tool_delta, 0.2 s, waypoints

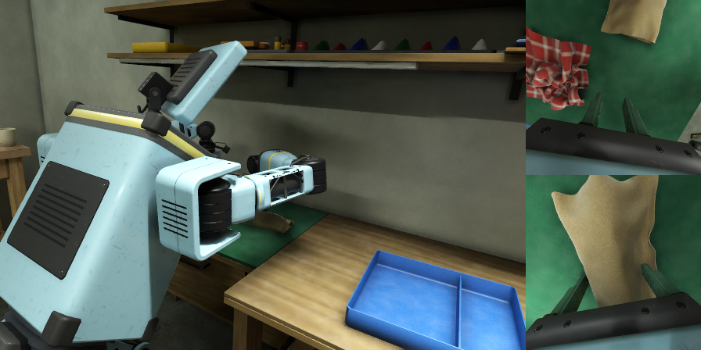R 3 495 1180, 0 100 0, 50 0 87, 95. L -200 403 1328, 7 100 -5, -51 0 -86, 34. Base. Camera 513, 1 27 96, 100 -5 0

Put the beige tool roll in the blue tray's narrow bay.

R500496500500500500474 L500500500 B500500500
